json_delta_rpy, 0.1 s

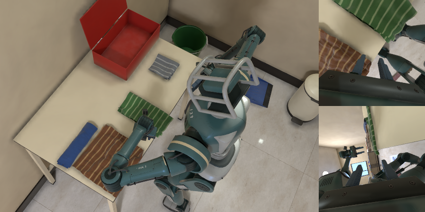R 225 -285 66, 25 96 -16, 3 -17 -98, 56. L 300 126 98, 4 -10 -99, -95 -31 -1, 38. Base. Camera -18 758 1758, 18 -44 -88, -86 -50 7

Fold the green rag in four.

{"right": {"position": {"x": -3.4, "y": -5.6, "z": -5.2}, "rotation": {"roll": 0.2, "pitch": 2.8, "yaw": -3.1}}, "left": {"position": {"x": -0.3, "y": 3.7, "z": -0.1}, "rotation": {"roll": 0.0, "pitch": 0.0, "yaw": -1.6}}}
